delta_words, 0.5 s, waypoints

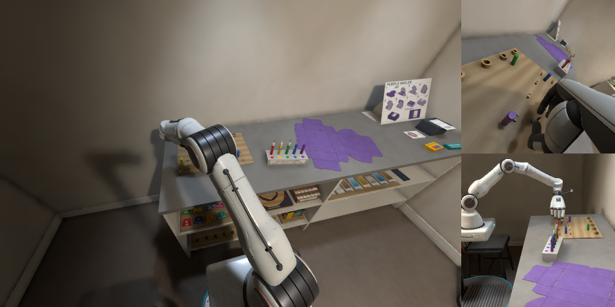R -142 695 658, 1 100 0, 97 -1 24, 9, tips 24 44 155, 25 87 157, 9 62 105, -14 57 94, -30 55 84. Base. Camera 1519, 0 69 72, 100 0 0

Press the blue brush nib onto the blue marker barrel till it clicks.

R down 14 tipaway 0 close 9t500507500i501490500m500500500r500501499l500499499 B500500500
